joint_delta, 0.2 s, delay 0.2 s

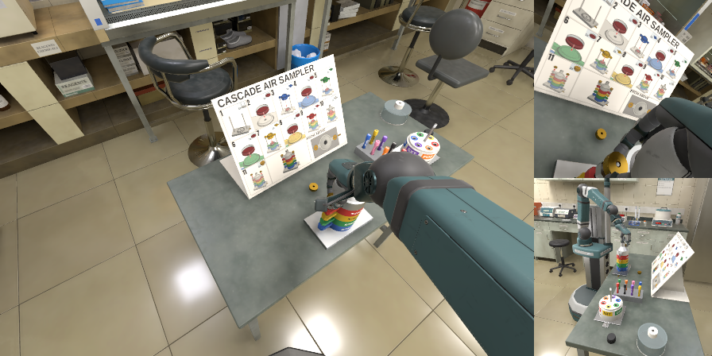R joints -71 1 114 28 0, 204 472 974, 0 0 -100, 32 95 0, 10, tips 13 30 124, 17 65 125, 7 44 70. Torso joints 477. Base. Head 70 52. Camera -34 244 1422, 21 58 -79, 94 -34 0

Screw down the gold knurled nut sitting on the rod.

R500500500500500507t501495499i499506500m500500499 B500500500
